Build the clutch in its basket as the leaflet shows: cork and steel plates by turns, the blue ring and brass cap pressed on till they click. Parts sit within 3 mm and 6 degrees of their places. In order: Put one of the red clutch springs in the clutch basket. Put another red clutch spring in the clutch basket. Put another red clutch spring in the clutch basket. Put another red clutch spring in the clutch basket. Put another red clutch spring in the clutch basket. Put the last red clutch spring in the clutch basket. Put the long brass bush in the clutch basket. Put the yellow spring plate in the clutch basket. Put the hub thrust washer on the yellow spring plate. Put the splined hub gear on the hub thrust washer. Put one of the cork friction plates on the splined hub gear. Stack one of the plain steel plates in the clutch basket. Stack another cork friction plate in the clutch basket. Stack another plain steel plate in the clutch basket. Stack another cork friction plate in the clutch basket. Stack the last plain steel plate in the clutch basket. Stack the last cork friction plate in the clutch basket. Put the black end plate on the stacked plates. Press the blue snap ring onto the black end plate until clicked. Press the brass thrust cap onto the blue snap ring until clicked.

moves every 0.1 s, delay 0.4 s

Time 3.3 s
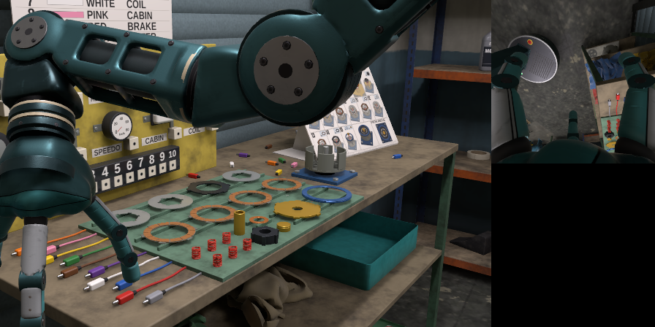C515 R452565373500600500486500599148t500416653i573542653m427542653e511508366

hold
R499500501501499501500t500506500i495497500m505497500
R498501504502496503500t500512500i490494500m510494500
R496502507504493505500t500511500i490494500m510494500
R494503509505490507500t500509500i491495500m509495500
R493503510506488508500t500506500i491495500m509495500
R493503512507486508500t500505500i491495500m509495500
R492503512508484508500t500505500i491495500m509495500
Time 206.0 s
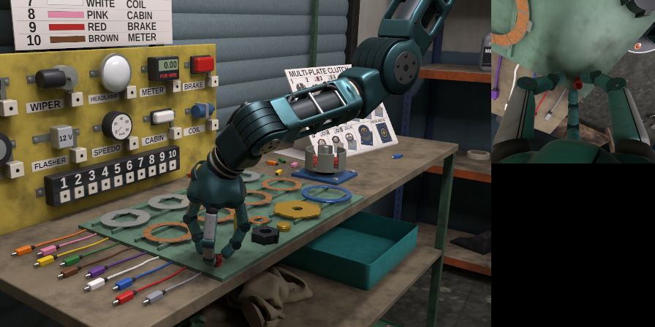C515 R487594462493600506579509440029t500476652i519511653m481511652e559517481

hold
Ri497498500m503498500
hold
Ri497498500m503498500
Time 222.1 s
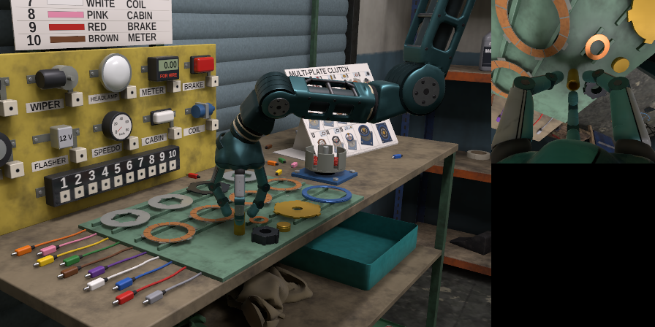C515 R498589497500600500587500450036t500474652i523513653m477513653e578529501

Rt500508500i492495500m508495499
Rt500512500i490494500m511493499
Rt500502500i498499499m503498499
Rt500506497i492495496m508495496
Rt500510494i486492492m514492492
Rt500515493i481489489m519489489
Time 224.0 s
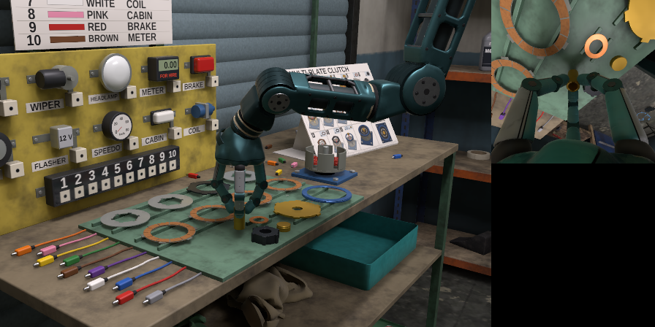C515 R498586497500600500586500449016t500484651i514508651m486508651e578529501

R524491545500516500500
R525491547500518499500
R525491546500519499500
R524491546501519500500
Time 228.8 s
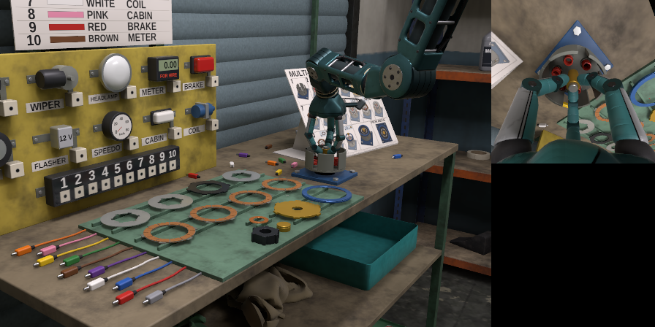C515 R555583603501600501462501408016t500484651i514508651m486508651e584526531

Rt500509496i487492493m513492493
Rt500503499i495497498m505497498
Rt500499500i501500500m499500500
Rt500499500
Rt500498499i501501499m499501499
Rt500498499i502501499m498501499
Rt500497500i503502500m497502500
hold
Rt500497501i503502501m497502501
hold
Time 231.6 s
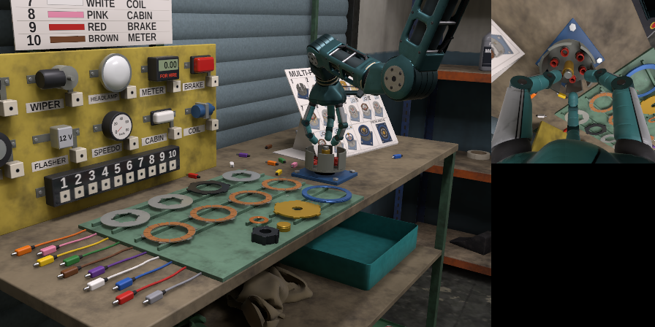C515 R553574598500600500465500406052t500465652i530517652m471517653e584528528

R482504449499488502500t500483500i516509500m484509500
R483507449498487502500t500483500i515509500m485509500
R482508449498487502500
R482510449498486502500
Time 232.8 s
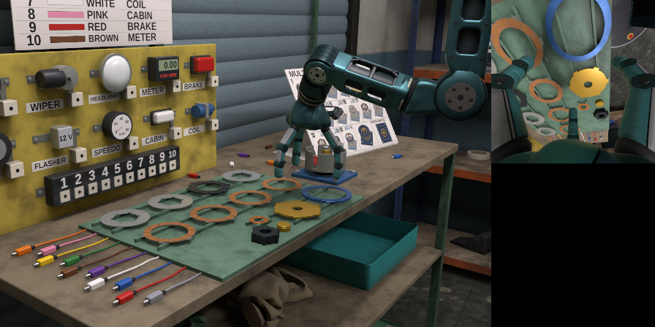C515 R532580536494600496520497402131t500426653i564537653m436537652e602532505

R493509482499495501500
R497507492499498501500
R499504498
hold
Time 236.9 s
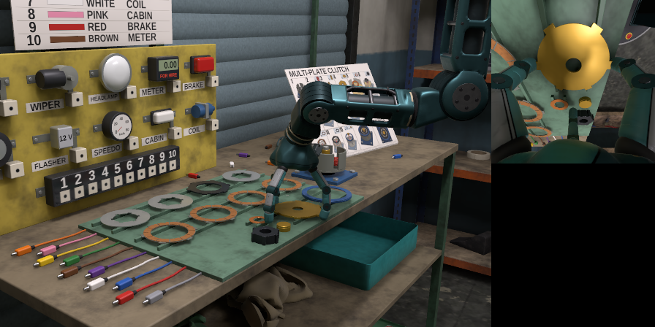C515 R524595518493599492538495408126t500431652i561535652m436537652e600532506

R500497500
R500494500
R500491500
R501489501
R502487507500501500500
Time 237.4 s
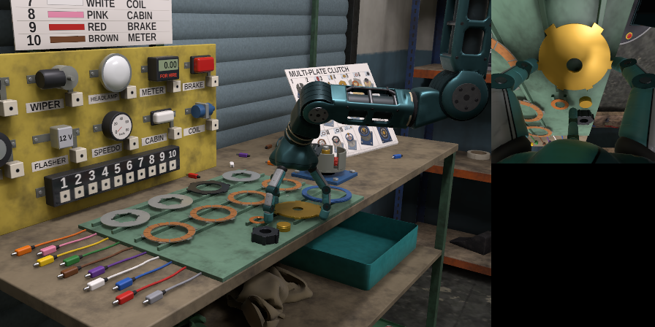C515 R524595518493599492538495408125t500433653i562536652m436537652e600532506

R504486514500503499500
R507485524500505499500
R509485533500507500500
R512485542501509500500
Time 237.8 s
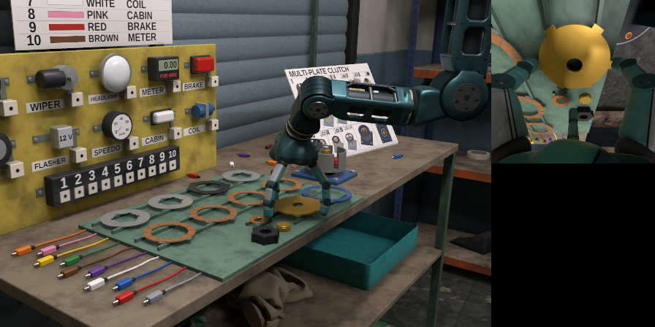C515 R524591518493599492538495408125t500433653i562536652m436537652e601532506

R513484547501510500500
R514484550501511500500
R514485549501511500500
R514486549501510499500
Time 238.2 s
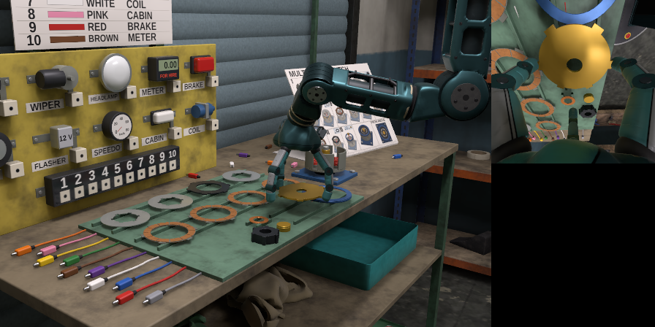C515 R527586529492599492531494405125t500433653i562536652m436537652e601532505

R514486549501510499500
R514487550501509499500
R514488550501509500500
R514490550501509500500
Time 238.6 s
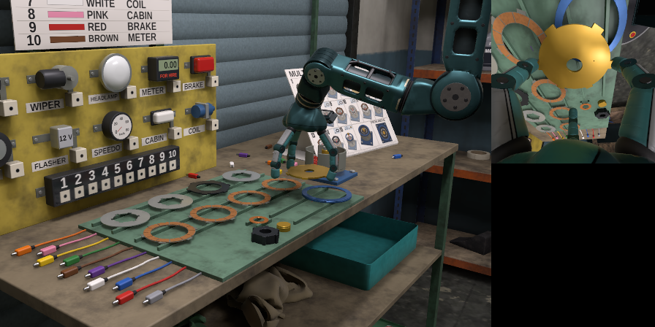C515 R533580549491599493516495401125t500433653i562536652m436537652e598532507

R514492549501508499500
R514495549501508499500
R514498548501507500500
R513501543501506500500
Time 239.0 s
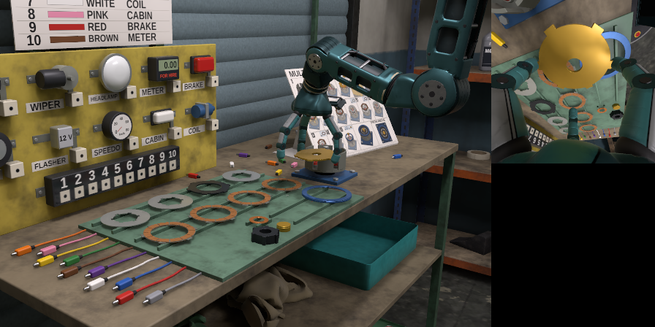C515 R538575567490599494504495400125t500433653i562536652m436537652e593532512

R511503537501505499500
R507504527501504499500
R505504517
R502503507501501500500
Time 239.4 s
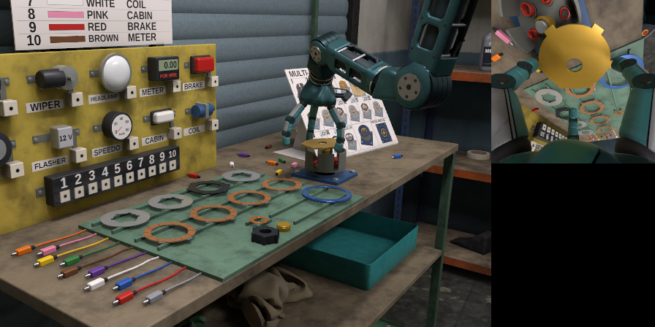C515 R544573590490599495492495400125t500433653i562536652m436537652e587529524

R501502501
R500501499
hold
hold
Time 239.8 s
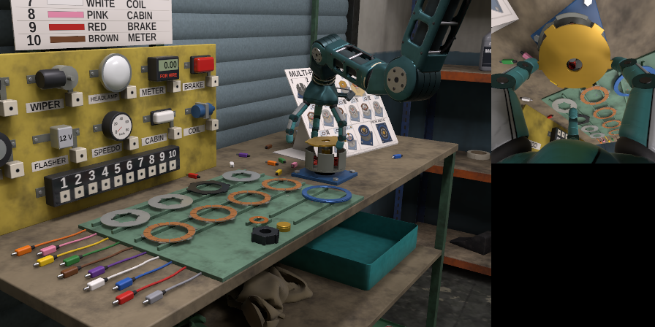C515 R547575600490599496488495401125t500433653i562536652m436537652e585527530

hold
hold
R500499500
hold
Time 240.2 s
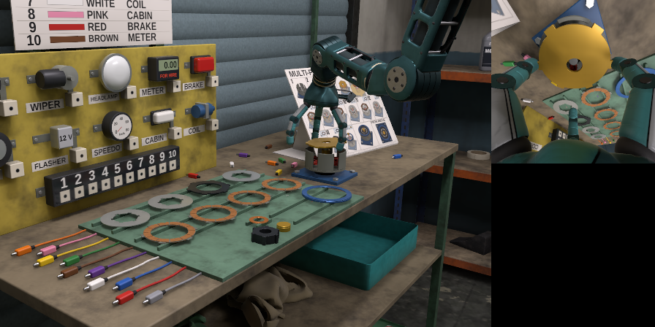C515 R547576600490599497487495401125t500433653i562536652m436537652e585527529

hold
R501501501499501503500
R501502502499503506500
R502503501
R501504500
R500505500500500500500
R500506500
R500504500
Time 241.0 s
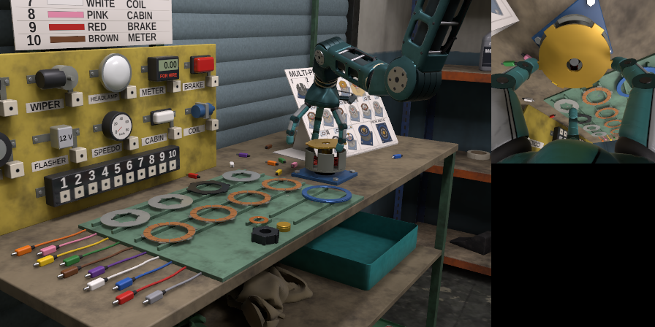C515 R547577601485599496485494401125t500433653i562536652m436537652e587528529

R500503500
R500502500
hold
R500501499
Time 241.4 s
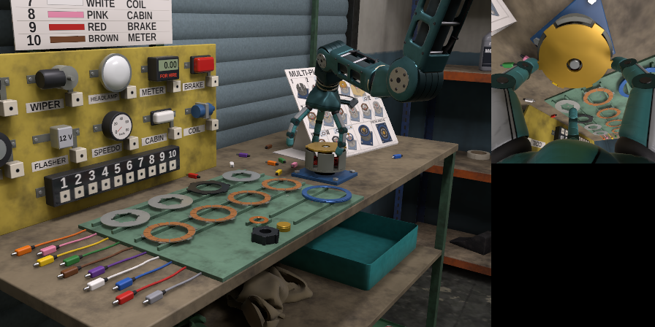C515 R547579601484599496485493401125t500433653i562536652m436537652e587528529

hold
hold
hold
R501503500
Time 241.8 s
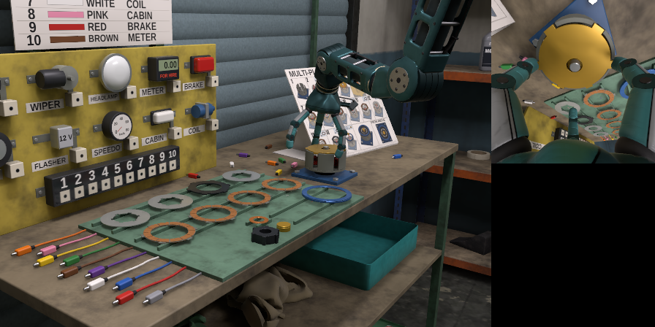C515 R547580601484599496485493401125t500433653i562536652m436537652e587528529

R501507500
R500510500
R500509500
R500507500
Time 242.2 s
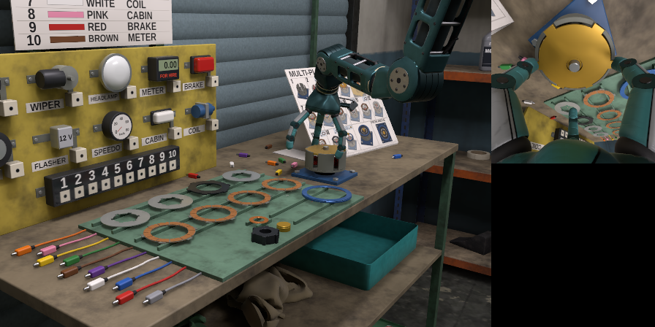C515 R547581601484599496485494401125t500433653i562536652m436537652e587528529

R500504500
R500502500
hold
hold
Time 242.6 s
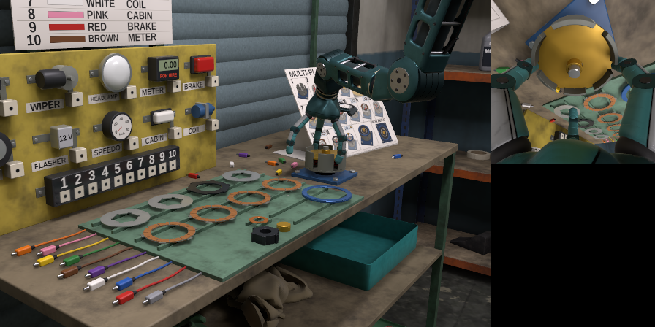C515 R547584601484599496485493401125t500433653i562536652m436537652e587528529

hold
R500500499t500497499i491495501
Rt500493500i496498502m497502500
R500500500t500490500i504502502m494503500
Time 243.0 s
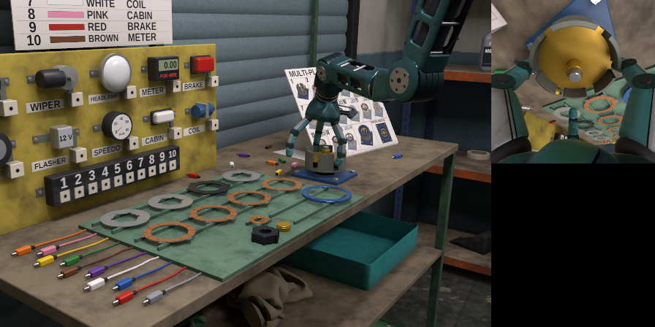C515 R547586601484599496485494401125t500433653i562536652m436537652e587528529

Rt500489500i510506501m492504500
Rt500491499i511506499m494503500
Rt500494499i507504499
Rt500497500
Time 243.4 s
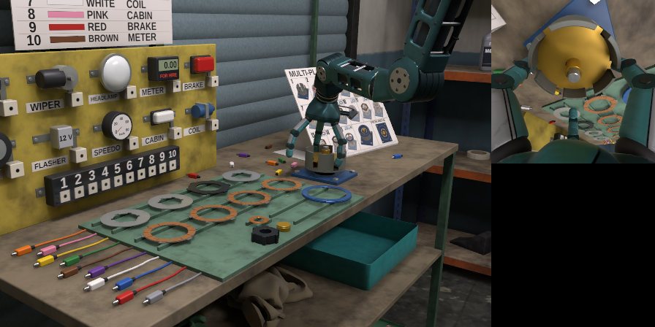C515 R547586601484599496485493401130t500427653i561535652m434538652e587528528

hold
hold
R500492500t500509500i495497500m506497500
R500484500t500513500i490494500m510494500
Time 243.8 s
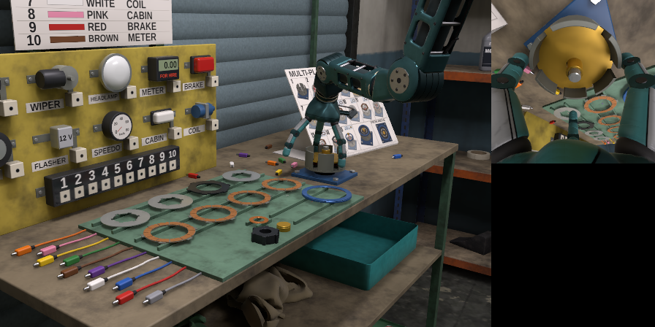C515 R547586601484599496485494401148t500416652i573542652m427542652e587528529

R500477500t500511500i490494500m511494500
R500476498t500508500i490494500m510494500
R498479494499499500500t500505500i490494500m510494500
R495485487499498500500t500504500i490494500m511494500
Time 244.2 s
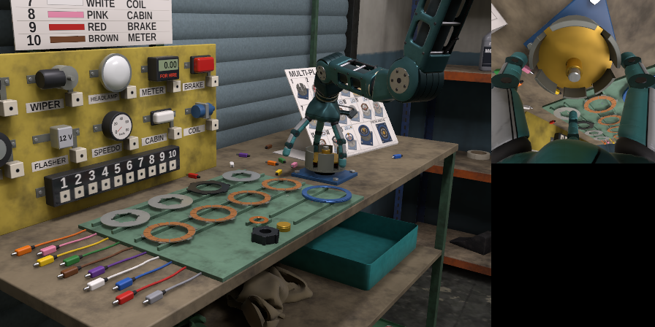C515 R547584601484599496485494401143t500421653i570540653m431540653e587528529

R491490478500497499500t500505500i490494500m510494500
R487494470501496498500t500507500i490494500m510494500
R483498463501495498500t500508500i490494500m511494500
R481501459500494498500t500509500i490494500m510494499
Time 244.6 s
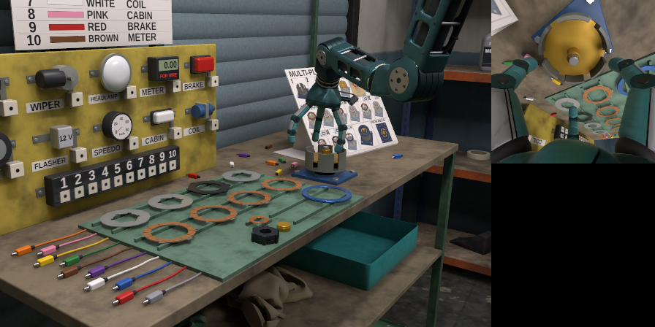C515 R547575599484599496486493401115t500432653i556533653m444532652e587528528

R481503456500493498500t500509500i490494496m510494494
R481505456500493498500t500509499i490494490m510494489
R481508456500493498500t500508499i490494486m511494486
R480509456500493498500t500511496i494496490m504498493
